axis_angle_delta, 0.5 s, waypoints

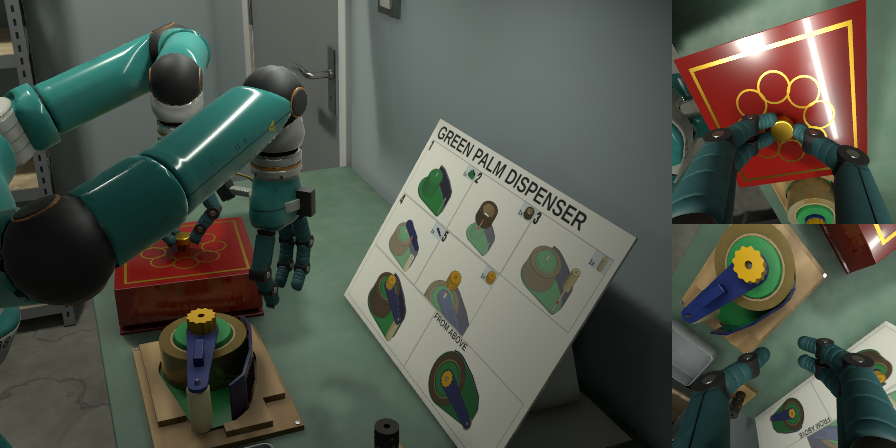R 540 -181 132, -1 -1 -100, 46 89 -1, 30, tips 0 -24 145, 12 23 147, -12 23 147. L 401 52 100, -5 1 -100, 99 -15 -5, 16, tips 0 17 145, 12 -15 146, -12 -17 146. Base. Camera 535 -1021 603, 8 90 -42, 100 -9 -1

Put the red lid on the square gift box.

right rotation: 0.79 -0.59 -0.14 0.8; gripper: 3.1; thumb: 0.0 -0.1 0.0; index: 0.0 0.0 0.0
left position: 0.0 0.0 -1.0; gripper: 1.7; thumb: 0.0 0.1 0.0; index: 0.0 -0.1 0.0; middle: 0.0 -0.1 0.0
base: 0.0 0.0 0.0
